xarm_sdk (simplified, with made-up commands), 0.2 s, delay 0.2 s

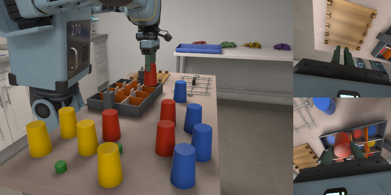R 403 -28 156, 0 0 -100, -26 -97 0, 53. L 331 334 155, 0 0 -100, -18 -98 1, 13. Base. Camera 483 -964 386, -10 92 -37, 99 10 -1
right.set_servo_cartesian([402.6, -28.2, 155.6, 179.9, 0.0, -15.1])
right.set_gripper_position(407)
left.set_servo_cartesian([331.2, 334.4, 155.5, 179.7, 0.0, -10.1])
left.set_gripper_position(99)
base.move(0.0, 0.0, 0.0)

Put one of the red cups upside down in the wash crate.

right.set_servo_cartesian([323.4, 32.9, 171.4, 179.9, 0.1, -15.0])
right.set_gripper_position(378)
left.set_servo_cartesian([331.5, 334.0, 155.3, 179.7, 0.0, -10.1])
